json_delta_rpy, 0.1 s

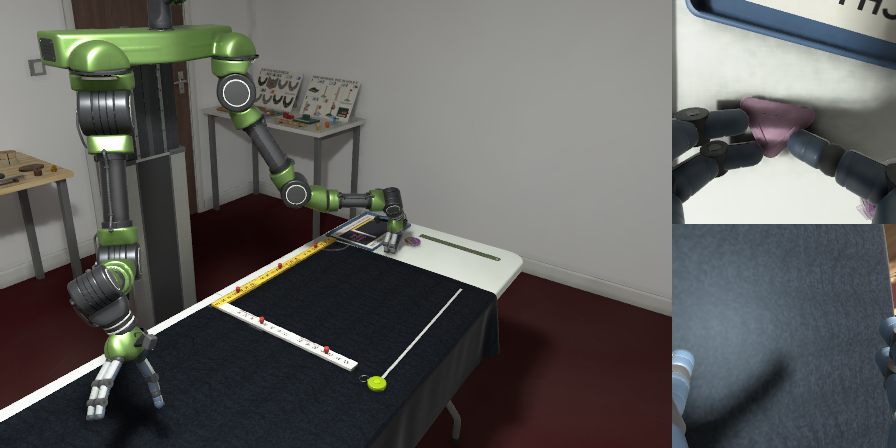R 520 -531 149, 47 -40 -79, 0 -89 46, 126, tips 0 -75 146, 12 74 147, -12 74 147. L 438 660 2, 0 0 -100, -16 99 0, 19, tips 0 11 130, 12 -30 131, -12 -20 131. Base. Camera 1305 -982 903, -52 75 -40, 81 58 3

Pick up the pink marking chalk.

{"left": {"position": {"x": -0.2, "y": -0.1, "z": 5.1}, "grip": 0.03}}
